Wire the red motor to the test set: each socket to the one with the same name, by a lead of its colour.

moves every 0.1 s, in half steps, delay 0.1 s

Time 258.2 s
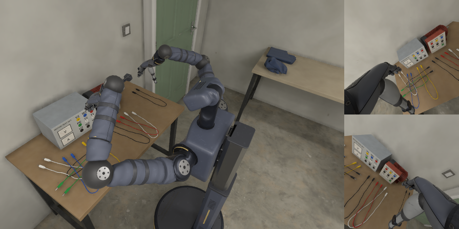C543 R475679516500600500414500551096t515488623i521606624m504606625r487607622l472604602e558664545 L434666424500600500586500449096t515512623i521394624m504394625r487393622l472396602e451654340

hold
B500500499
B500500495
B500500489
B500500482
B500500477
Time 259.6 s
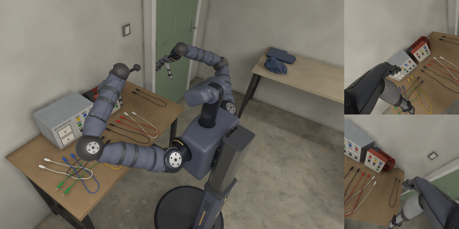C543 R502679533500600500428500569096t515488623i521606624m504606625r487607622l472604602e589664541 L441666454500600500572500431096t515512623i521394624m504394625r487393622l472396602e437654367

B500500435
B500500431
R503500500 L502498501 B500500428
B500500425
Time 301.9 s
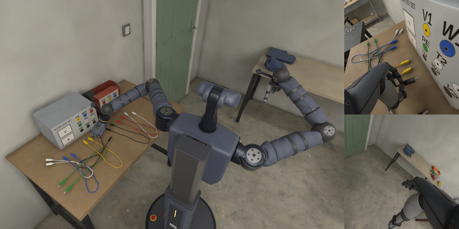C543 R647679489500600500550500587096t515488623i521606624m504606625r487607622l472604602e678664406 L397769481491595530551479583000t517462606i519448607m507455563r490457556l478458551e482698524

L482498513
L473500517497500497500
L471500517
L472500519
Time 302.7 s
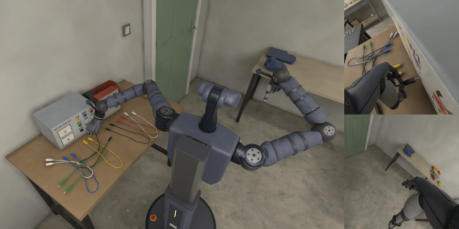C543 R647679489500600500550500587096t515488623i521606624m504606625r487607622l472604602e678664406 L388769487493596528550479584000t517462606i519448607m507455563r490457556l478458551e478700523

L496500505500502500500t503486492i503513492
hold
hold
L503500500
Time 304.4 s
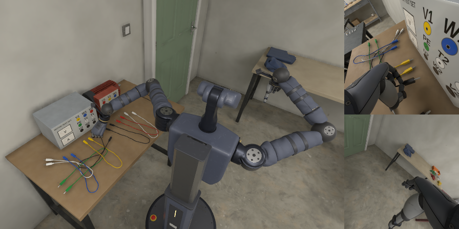C543 R647679489500600500550500587096t515488623i521606624m504606625r487607622l472604602e677664406 L397769480493596528551479583000t517462606i519448607m507455563r490457556l478458551e482698524

L480496515
L472496519
L468498521
L470498522
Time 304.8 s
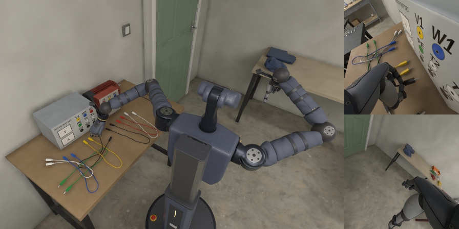C543 R647679489500600500550500587096t515488623i521606624m504606625r487607622l472604602e678664406 L394769483493596528551480583000t517462606i519448608m507455563r490457556l478458551e481699524

L474498520
L480498515
L485500509
hold
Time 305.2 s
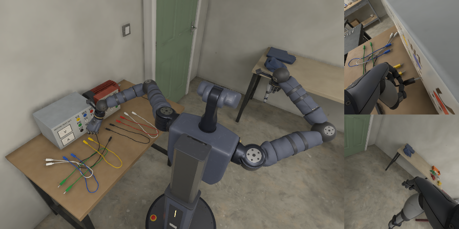C543 R647679489500600500550500587096t515488623i521606624m504606625r487607622l472604602e678664406 L388769487493596528551480584000t517462606i519448608m507455563r490457556l478458551e478700523

hold
hold
hold
L502500501
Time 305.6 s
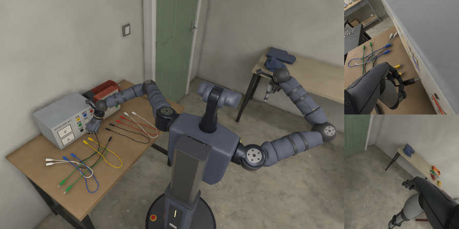C543 R648679488500600500550500587096t515488623i521606624m504606625r487607622l472604602e678664406 L388769487493596528551479584000t516462606i519448608m507455563r490457556l478458551e477700523

L511498496
L519500489
L524500483
L528500478
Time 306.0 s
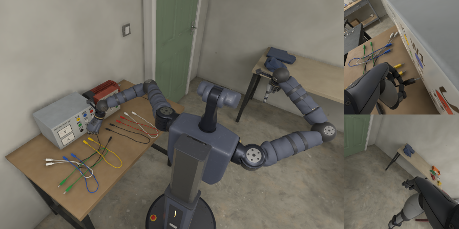C543 R647679489500600500550500587096t515488623i521606624m504606625r487607622l472604602e678664406 L390769486493596528551479583000t517462606i519448608m507455563r490457556l478458551e479700523

L528500478
L524500483
L518500487
L513500490
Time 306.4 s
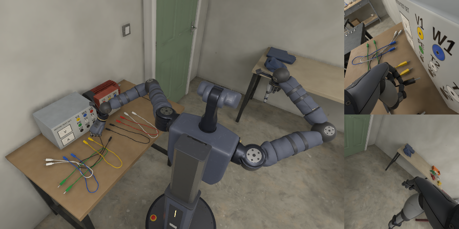C543 R647679489500600500550500587096t515488623i521606624m504606625r487607622l472604602e678664406 L395769482493596528551479583000t517462606i519448608m507455563r490457556l478458551e482699524

L511500493
hold
hold
hold
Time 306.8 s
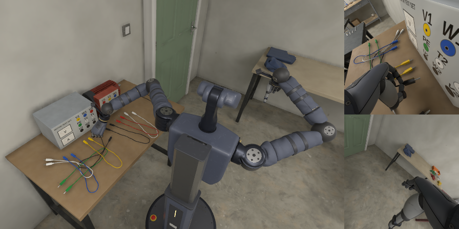C543 R647679489500600500550500587096t515488623i521606624m504606625r487607622l472604602e677664406 L398769480493596528551479583000t517462606i519448608m507455563r490457556l478458551e483698524

L491502505
L478504511
L469506516
L465506521
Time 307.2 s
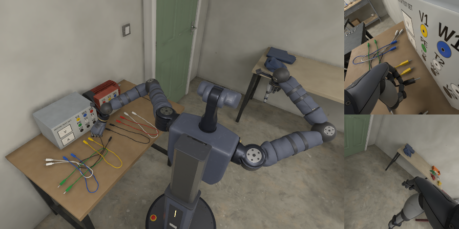C543 R647679489500600500550500587096t515488623i521606624m504606625r487607622l472604602e678664406 L395769482493596528551479583000t517462606i519448608m507455563r490457556l478458551e480699524

L468504521
L475502518
L482500513
L485500509
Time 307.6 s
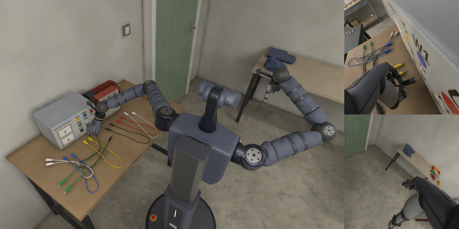C543 R647679489500600500550500587096t515488623i521606624m504606625r487607622l472604602e678664406 L389770486493596528551479583000t517462606i519448608m507455563r490457556l478458551e478700523

hold
hold
hold
L495500506
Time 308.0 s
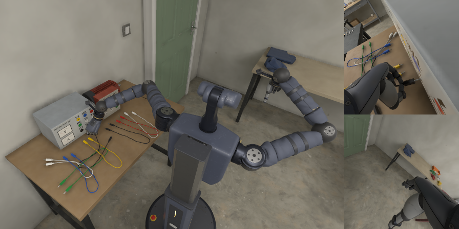C543 R648679488500600500550500587096t515488623i521606624m504606625r487607622l472604602e678664406 L387770486493596528551479584000t516462606i519448608m507455563r490457556l478458551e477701522

hold
L496500505
L503500500
L509500495
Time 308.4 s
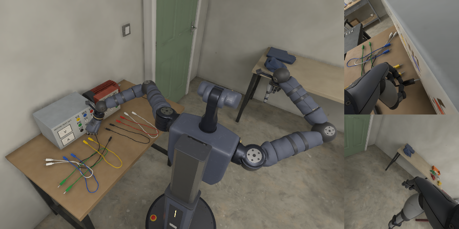C543 R648679488500600500550500587096t515488623i521606624m504606625r487607622l472604602e678664406 L388770486493596528551479583000t516462606i519448608m507455563r490457556l478458551e477701522

L517500488e509486505
L524498483e507488503
L529498480
L528498478
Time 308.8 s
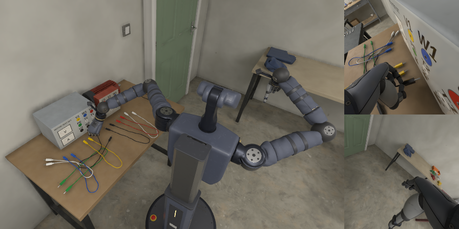C543 R647679489500600500550500587096t515488623i521606624m504606625r487607622l472604602e677664406 L392770483493596528551479583000t517462606i519448608m507455563r490457556l478458551e479699523

L524500483
L518500487
L513500490
L509500492
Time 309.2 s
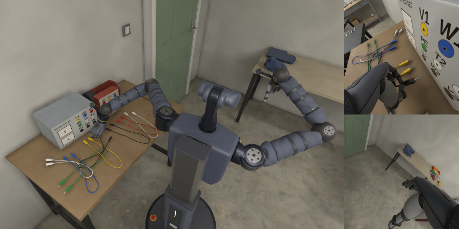C543 R647679489500600500550500587096t515488623i521606624m504606625r487607622l472604602e677664406 L396770480493596528551480583000t517463606i519448608m507455563r490457556l478458551e481698524

hold
hold
L500500500
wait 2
L500498500500498497500
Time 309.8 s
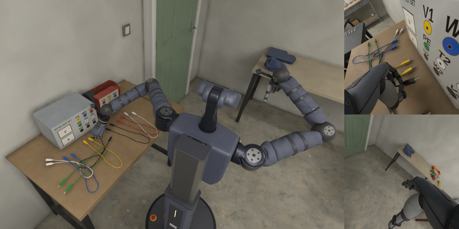C543 R647679489500600500550500587096t515488623i521606624m504606625r487607622l472604602e678664406 L397770480493596528551479583000t517463606i519448608m507455563r490457556l478458551e481698524

L500498500497498495500
L499498502495498493500
L499498502493498492500
L499498502493496489500
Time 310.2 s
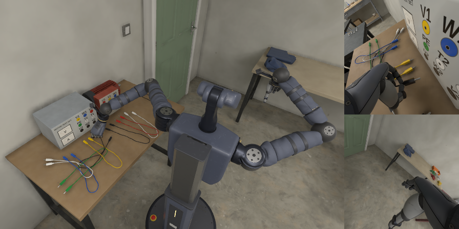C543 R647679489500600500550500587096t515488623i521606624m504606625r487607622l472604602e677664406 L397770480497597525549480585000t517463606i519448608m507455563r490457556l478458551e481698524

L499496502493496489500
L499496502493498489500
L499496502495498491500
L499498502497498495500
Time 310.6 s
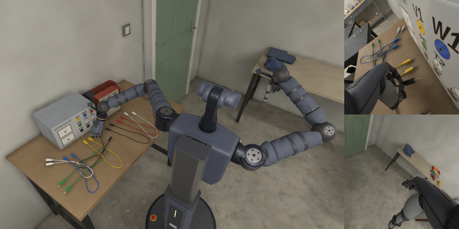C543 R647679489500600500550500587096t515488623i521606624m504606625r487607622l472604602e677664406 L397769480504598520545480587000t517463606i519448608m507455563r490457556l478458551e479699523

L500498500498498496500
hold
L500500500
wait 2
L492500507
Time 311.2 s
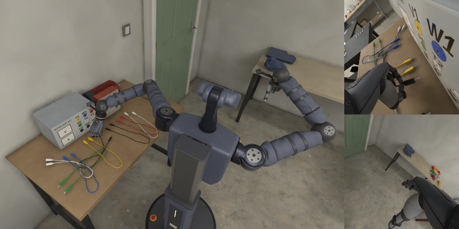C543 R647679489500600500550500587096t515488623i521606624m504606625r487607622l472604602e677664406 L397769480506598519544480588000t517463606i519448608m507455563r490457556l478458551e479700523

L482500513
L474500520
L470500522
L471500520
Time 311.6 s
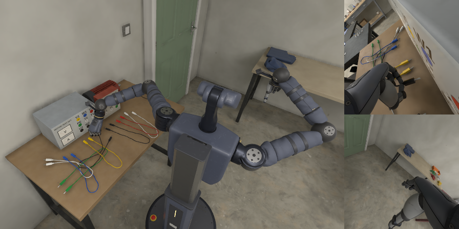C543 R647679489500600500550500587096t515488623i521606624m504606625r487607622l472604602e677664406 L393769484506598519544480588000t517463606i519448608m507455563r490457556l478458551e476701522

L476498517
L483498515
L487500510
hold
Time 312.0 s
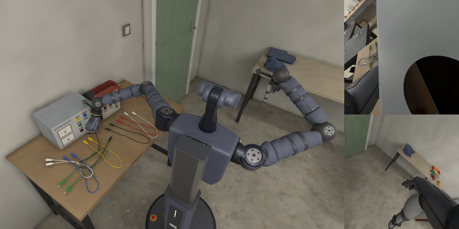C543 R647679489500600500550500587096t515488623i521606624m504606625r487607622l472604602e677664406 L389769487506598519544480588000t517463606i519448608m507455563r490457556l478458551e474702521

hold
hold
L496500505t504479486i504519486m500500501r500500501
L494498508t505473479i506524479
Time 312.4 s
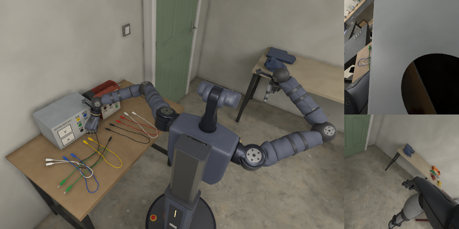C543 R647679489500600500550500587096t515488623i521606624m504606625r487607622l472604602e677664406 L388769487506598519544480588000t517462606i519448608m507455563r490457556l478458551e473702521

L490498510
L488500511t506472478i506524478r500499500
L487500510i506525478m500500499
L486500512500498503500
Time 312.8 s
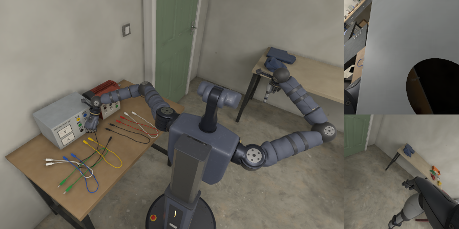C543 R648679489500600500550500587096t515488623i521606624m504606625r487607622l472604602e678664406 L386769489506598519544480588000t516461606i519448608m507455563r490457556l478458551e472702520

L486500514500496503500
L485502516500496500500
hold
hold
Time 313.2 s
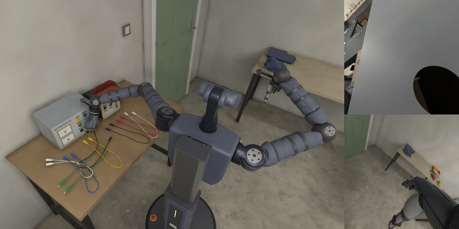C543 R648679488500600500549500587096t515488623i521606624m504606625r487607622l472604602e677664406 L385769490505598519541480589000t515461607i519448608m507455563r490457556l478458551e471703520

Lt507475481i506524480
Lt506478483i505522482m500500501l500500501
Lt506479485i505521484
L495502503500504500500t505485490i504514489m500501503r500501502
L500502497500508500500t504497498i501501496m500501504r500503504l501502505
L501502496t503506500i499491499m500501506r500502507l501502507
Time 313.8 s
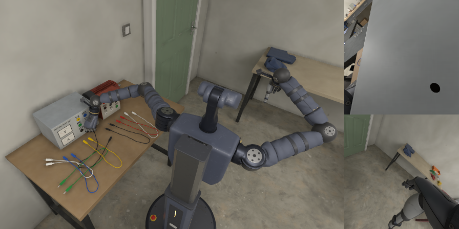C543 R648679488500600500550500587096t515488623i521606624m504606625r487607622l472604602e678664406 L385769490505598520542480588000t515461607i519448608m507456565r490458558l478459552e471703520

Lt503507501i499490500r500501504
Lt501507500i498490501r500500502l500501504
Li499497501m499500505r500500502l500500502
Lt500501499
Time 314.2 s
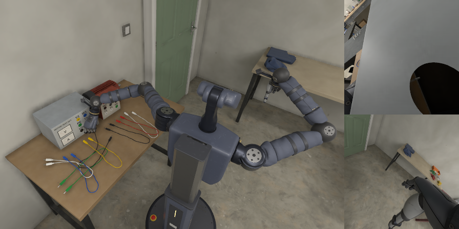C543 R647679489500600500550500587096t515488623i521606624m504606625r487607622l472604602e677664406 L385769489505598519544480588007t518469607i518437608m507457570r490459563l478461559e472702520

L504488498t500499500m500500502r500500502e503490503
L511476493m500500501r500500502l501500500e511484506
L528470487499500502500e530482514
L548470485498498506500e551490520
